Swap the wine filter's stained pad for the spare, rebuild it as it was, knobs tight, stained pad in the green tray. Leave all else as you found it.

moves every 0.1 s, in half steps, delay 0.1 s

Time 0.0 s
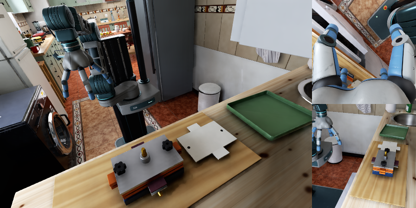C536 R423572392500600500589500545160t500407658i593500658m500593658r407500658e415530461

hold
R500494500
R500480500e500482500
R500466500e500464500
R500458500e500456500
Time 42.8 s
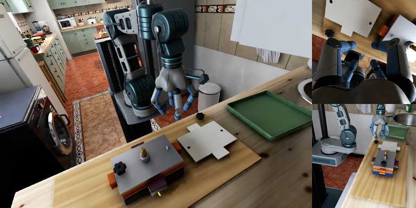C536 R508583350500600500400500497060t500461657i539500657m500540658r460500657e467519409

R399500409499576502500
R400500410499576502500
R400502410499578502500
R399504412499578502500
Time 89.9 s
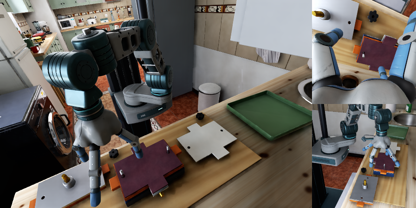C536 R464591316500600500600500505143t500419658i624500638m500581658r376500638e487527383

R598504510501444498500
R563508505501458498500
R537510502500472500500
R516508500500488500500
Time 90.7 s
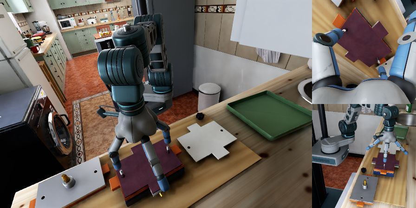C536 R483593318500600500589500545143t500419658i624500638m500581658r376500638e496525389

Rt500494499m500506498
Rt500480494i499500500m500520494r501500501
Rt500467487i498500501m500533487r502500501
Rt500468484m500534483
Rt500478487m500524486
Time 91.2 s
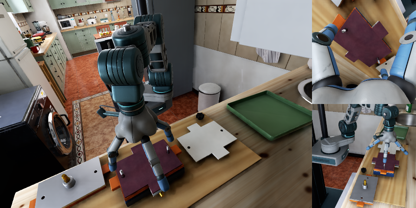C536 R483593318500600500589500545160t500400652i623500639m500598653r377500639e496525389

hold
hold
hold
R500508500t500505503i494500503m500494503r506500503
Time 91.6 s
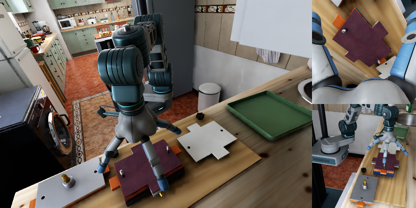C536 R483593318500600500589500545160t500379639i622500639m500621640r378500639e496525389

R500518500r506500504
R500534500t500505503m500494504r505500503
R499546502t500506503i495500503m500496502r506500503
R500552500t500505503i493500505m500492505r508500505
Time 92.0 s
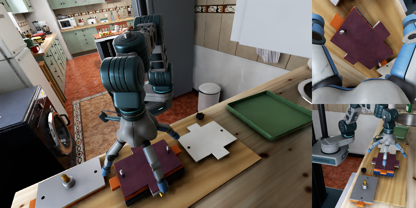C536 R483599318500600500590500545160t500384643i615500644m500614644r384500643e496525389

R502550501t500503502i498500501m500498501r504500502
R500538500
R499524502i501500499
R500510500
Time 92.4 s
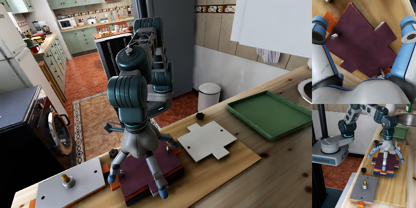C536 R483608318500600500589500545160t500388645i612500645m500611646r389500645e496527388

R500504500r499500500
R500500500
hold
Ri495500504r505500504
Ri486500508r514500508
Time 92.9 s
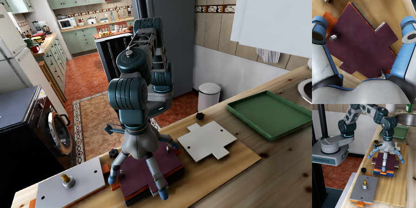C536 R483609318500600500590500545160t500388645i612500645m500611645r388500645e496527388

Ri486500508r514500508
Ri486500507r514500507
Ri487500505r512500505
Ri489500504r510500504
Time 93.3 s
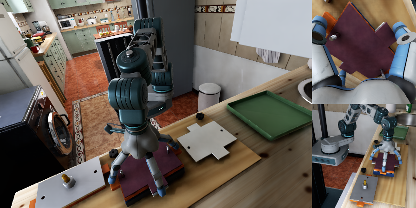C536 R483609318500600500589500545160t500388645i597500654m500611645r402500654e496527388

Ri486500505r513500505
Ri485500505r515500505
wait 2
R500490500r514500505
R500478500
R500464500
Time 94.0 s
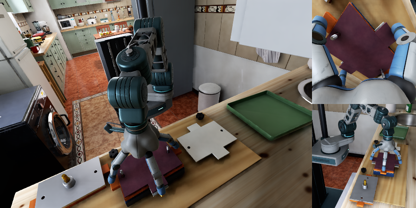C536 R483607318500600500589500545160t500388645i596500654m500611645r404500654e496527388

R500458500
R500460500
R500470500
R500486500
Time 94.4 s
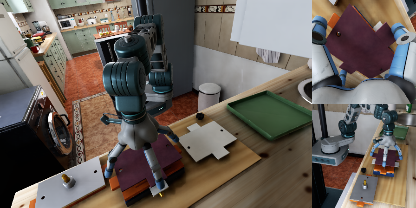C536 R484599318500600500589500545160t500388645i596500654m500612645r404500654e496525389

hold
hold
R507492504
R521484509500498500500
R548482521500494500500e519496524
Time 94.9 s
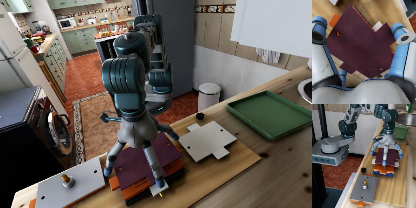C536 R484598319500600500590500545160t500388645i596500654m500612645r404500654e497525389

R574486530500492500500e529496537
R598490541500490500500e536492548
R614494550500488500500e540494549
R623498552501488498500
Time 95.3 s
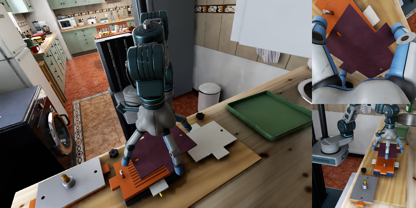C536 R498594325500600499587500549160t500388645i596500654m500612645r404500654e502523397

R625498553501488498500
R623500552500488500500
R625500553500490500500
R625500553501490498500
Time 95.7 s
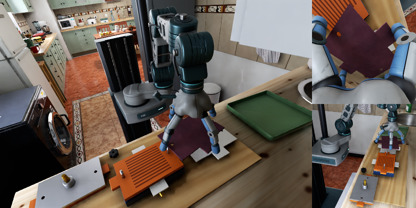C536 R525594337500600500582500557160t500388645i596500654m500612645r404500654e510522407

R623500552501488498500
R623500552501488498500
R625500553500488500500
R623500552500488500500e549520509
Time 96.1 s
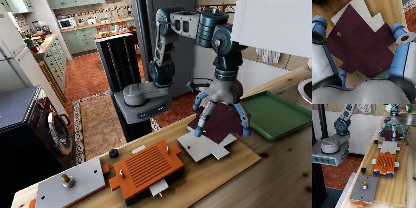C536 R551594348500600500578500563160t500388645i596500654m500612645r404500654e518523412

R623500552501488498500e550526505
R623500552501488498500
R623500552500488497500
R624502550500488497500
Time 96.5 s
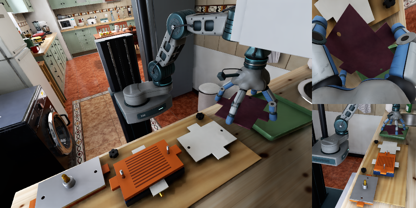C536 R578594360499600500572500569160t500388645i596500654m500612645r404500654e530528413

R622506550500488497500
R618520548500488500500e571554489
R609538543500486500500e573566490
R583560532498488499500e552548493
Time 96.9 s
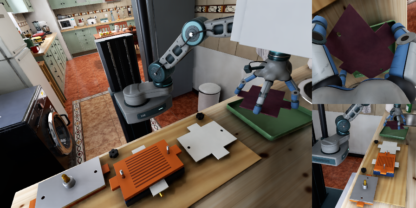C536 R604596372499600500566500575160t500388645i596500654m500612645r404500654e545536412

R549570516500490497500e525532495
R522556505500492497500e508518499
R506536499
R500518497
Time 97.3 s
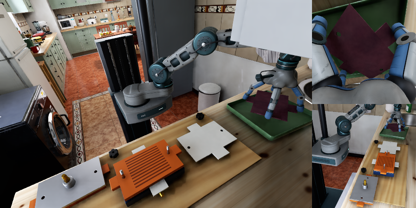C536 R616609378499600500560500580160t500388645i596500654m500612645r404500654e553545411

hold
hold
hold
hold
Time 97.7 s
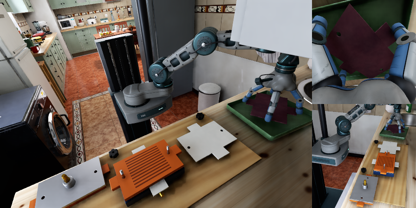C536 R616611378500600500559500581160t500388645i596500654m500612645r404500654e553545411

R498500499
R498500496
hold
R498498499
hold
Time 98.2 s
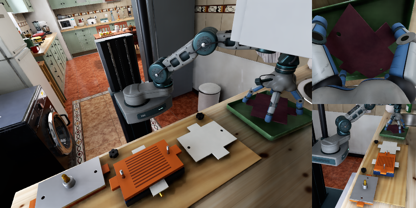C536 R616611377500600500559500581160t500388645i596500654m500612645r404500654e553545411

hold
R507506501
R512512502
R509524502
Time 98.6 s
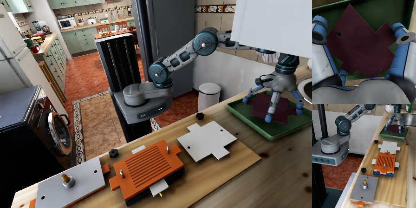C536 R617612377500600500559500581160t500388645i596500654m500612645r404500654e553545411

R504532501
R503530500
R500524500
hold
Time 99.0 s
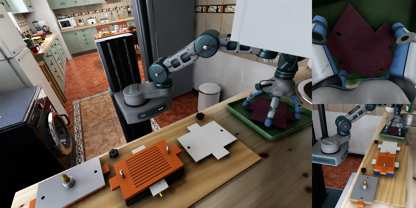C536 R618618377500600500559500581160t500388645i596500654m500612645r404500654e554547411

hold
R500500500
hold
hold
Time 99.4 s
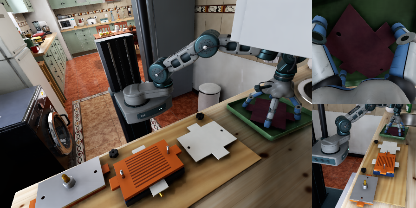C536 R618619378500600500559500581160t500388645i596500654m500612645r404500654e554548411

hold
Ri493500503r507500503
R500498500i499500500r499500500
R500496500500502500500t500497499i502500500m500503499r498500500
R498492499t500498499i503500500m500502499r498500500
R498484499500500500500t500502501m500498501r499500500
R497474497t500506504i508500497m500494504r492500496
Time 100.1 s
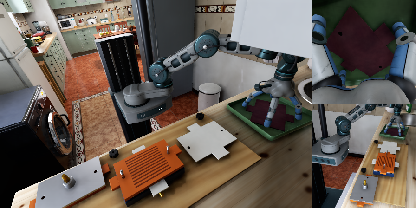C536 R618618377500600500560500580160t500386645i598500654m500614644r401500654e554547411

R485456496500504500500i511500493r489500493
R466444488500508500500i509500494r491500494
R429456473500514500500i505500496m500499501r496500497e454454509
R398480458500520500500i501500499e437450513
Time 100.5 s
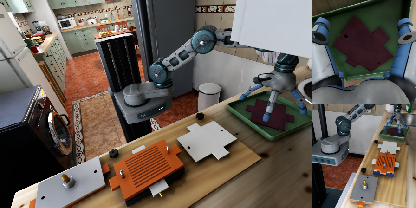C536 R613608375500600500563500578160t500392648i608500648m500608648r391500648e551543411

R380494454502522501500r501500500e429450511
R376498453502520501500e431458508
R376500453500520503500
R376500453500520503500
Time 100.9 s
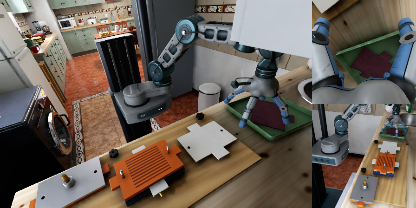C536 R588607365501600500574499567160t500392648i608500648m500608648r392500648e537533413

R376500453500520503500
R376500450499520502500
R379500452499522502500
R382500455500520503500
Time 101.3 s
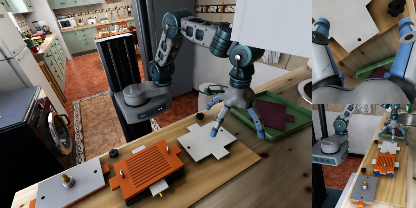C536 R562607354501600500583499555160t500392648i608500648m500608648r392500648e524526413

R396500459500518503500
R416502467502514501500
R442504479500510500500
R466508485499508502500
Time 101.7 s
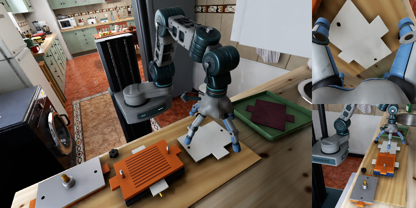C536 R543607347501600500589499546160t500392648i608500648m500608648r392500648e516523411

R485504493
hold
hold
hold
hold
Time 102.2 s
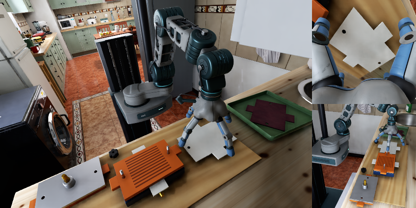C536 R538608345500600500591500542160t500392648i608500648m500608648r392500648e514523410

hold
R502500501
hold
hold
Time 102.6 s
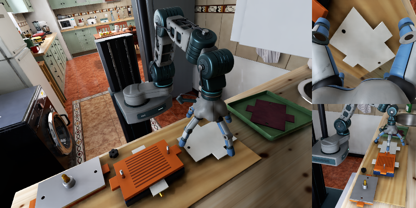C536 R539608345500600500591500542160t500392648i608500648m500608648r392500648e515523410

hold
R500508500e503508500
R500518500
R500528500
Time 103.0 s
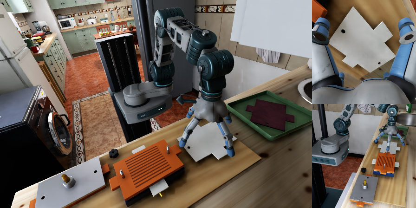C536 R539610345500600500591500542160t500392648i608500648m500608648r392500648e515523410

R500534500
R500530500
R499520502500500500500
R497510500
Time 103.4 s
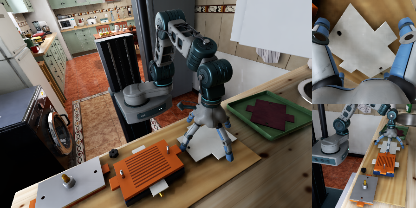C536 R539616345500600500591500542160t500392648i608500648m500608648r392500648e516525409

R498504499
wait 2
Ri495500504r505500504
Ri486500507r514500507
Ri486500507r514500507
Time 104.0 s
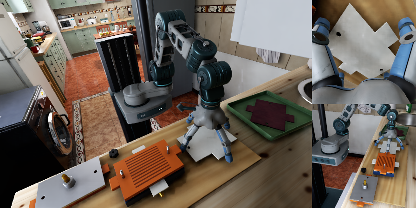C536 R539617345500600500591500542160t500392648i608500649m500608648r393500649e516525408

Ri489500505r513500506
Ri491500503r510500504
Ri488500504r514500505
hold
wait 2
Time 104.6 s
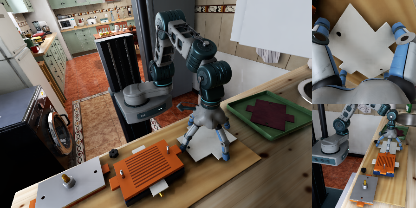C536 R539617345500600500591500542160t500392648i597500654m500608648r404500654e516525408

R500488500
R500472500
R498444499
R493424496
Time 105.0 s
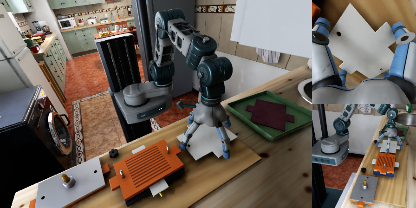C536 R539612345500600500591500542160t500392648i597500654m500608648r404500655e515525409

R469416485
R439422471
R411450458501498498500
R393482451
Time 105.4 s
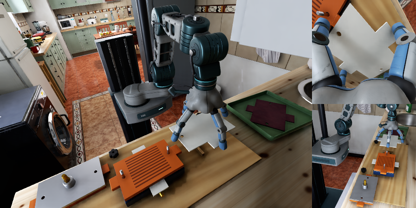C536 R530596341500600499590500543160t500392649i597500654m500608648r404500655e512521411

R385498447502498501500e471510456
R385502445
R387500446
R388502447
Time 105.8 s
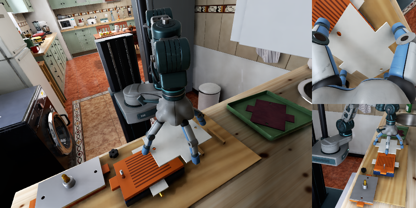C536 R506595329500600500590500544160t500392649i597500654m500608648r404500655e505522402

R399504453
R417508463499498502500
R445512476
R470516486
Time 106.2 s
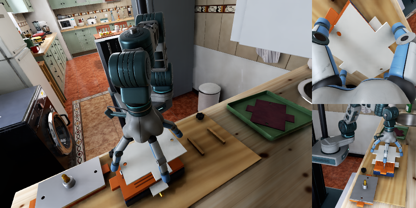C536 R486596319500600500589500545160t500392648i597500654m500608648r404500655e498524391

R489510494
R498504499
hold
hold
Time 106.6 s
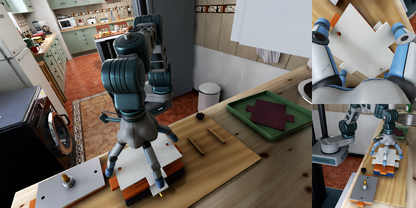C536 R484598318500600500589500545160t500392648i597500654m500608648r404500655e496525389

R500502500
R500508500
R500516500
R500518500
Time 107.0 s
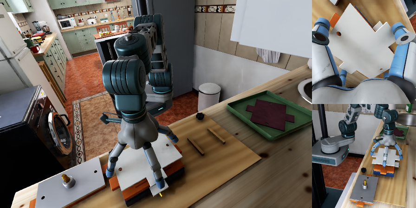C536 R484599318500600500589501545160t500392648i597500654m500608648r404500655e496525389

R500512500
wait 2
R500500500
R500502500
R500510500
